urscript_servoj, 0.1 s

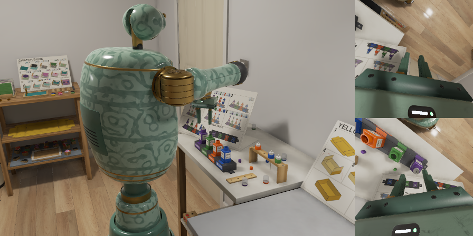R joints 96 -4 -107 77 121 -89 76, 435 76 145, 0 -2 -100, -51 86 -1, 44. L joints 80 72 -81 109 117 -104 77, 420 380 177, 0 -1 -100, -14 99 -1, 24. Torso joints 376. Base. Camera -541 -1064 691, 55 77 -33, 81 -59 -3
servoj([1.6744, -0.0751, -1.8633, 1.3475, 2.1062, -1.5544, 1.3262]) # right
rq_move(153) # right
servoj([1.3898, 1.2607, -1.4095, 1.9060, 2.0381, -1.8106, 1.3520]) # left
rq_move(200) # left
set_torso([0.376])
set_base([0.000, 0.000, 0.0000])

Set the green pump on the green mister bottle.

servoj([1.7342, 0.0371, -1.8493, 1.4720, 2.1425, -1.5783, 1.3357]) # right
servoj([1.3903, 1.2599, -1.4097, 1.9064, 2.0381, -1.8114, 1.3536]) # left
